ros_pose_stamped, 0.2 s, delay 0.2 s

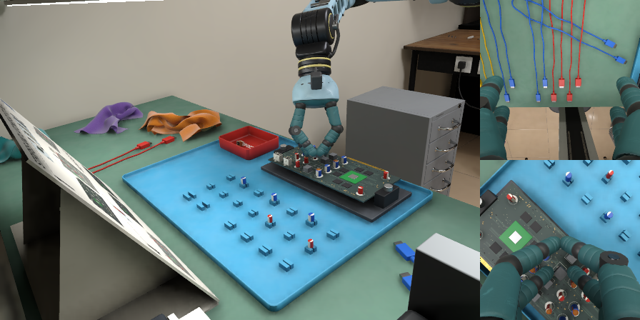R 422 -312 82, 29 31 -91, 73 -69 0, 0, tips 19 -6 131, 19 7 131, -19 16 131, -19 -15 131. L 489 103 267, 0 0 -100, 0 -100 0, 112, tips 19 66 131, 19 -66 131, -19 -66 131, -19 66 131. Base. Camera 890 139 381, -50 -75 -43, -81 58 -9
right_pose: {position: {x: 0.4221, y: -0.3122, z: 0.0817}, orientation: {x: -0.897, y: -0.386, z: -0.199, w: 0.085}}
right_gripper: {position: 0.0000}
right_thumb: {thumb_x: 0.0186, thumb_y: -0.0060, thumb_z: 0.1309}
right_index: {index_x: 0.0186, index_y: 0.0075, index_z: 0.1313}
right_middle: {middle_x: -0.0186, middle_y: 0.0158, middle_z: 0.1313}
right_ring: {ring_x: -0.0186, ring_y: -0.0149, ring_z: 0.1308}
left_pose: {position: {x: 0.4887, y: 0.1025, z: 0.2666}, orientation: {x: -1.000, y: 0.000, z: 0.001, w: 0.001}}
left_gripper: {position: 0.1117}
left_thumb: {thumb_x: 0.0186, thumb_y: 0.0661, thumb_z: 0.1310}
left_index: {index_x: 0.0186, index_y: -0.0661, index_z: 0.1310}
left_middle: {middle_x: -0.0186, middle_y: -0.0661, middle_z: 0.1310}
left_ring: {ring_x: -0.0186, ring_y: 0.0661, ring_z: 0.1310}
base: {forward: 0.0000, left: 0.0000, turn_left: 0.000}

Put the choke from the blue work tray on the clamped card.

right_pose: {position: {x: 0.4203, y: -0.3126, z: 0.0792}, orientation: {x: -0.897, y: -0.387, z: -0.196, w: 0.087}}
right_thumb: {thumb_x: 0.0186, thumb_y: -0.0041, thumb_z: 0.1303}
right_index: {index_x: 0.0186, index_y: 0.0048, index_z: 0.1304}
right_middle: {middle_x: -0.0186, middle_y: 0.0124, middle_z: 0.1304}
right_ring: {ring_x: -0.0186, ring_y: -0.0116, ring_z: 0.1299}
left_pose: {position: {x: 0.4890, y: 0.1025, z: 0.2664}, orientation: {x: -1.000, y: 0.000, z: 0.001, w: 0.000}}
base: {forward: -0.0001, left: 0.0001, turn_left: 0.000}
